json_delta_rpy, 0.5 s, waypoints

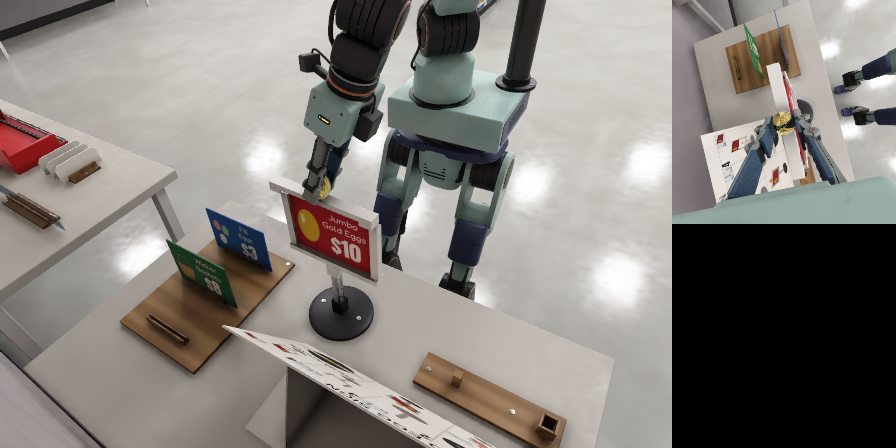R 508 0 1096, 6 -34 -94, -100 -1 -7, 32. Base. Camera 931 354 1513, -58 -46 -68, -55 83 -8

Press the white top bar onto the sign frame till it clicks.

{"arm": {"position": {"x": -10.0, "y": 0.0, "z": -7.6}, "rotation": {"roll": 0.0, "pitch": -0.5, "yaw": 0.5}, "grip": 0.00}, "base": {"forward": -0.2, "left": 0.0, "turn_left": 0.0}}
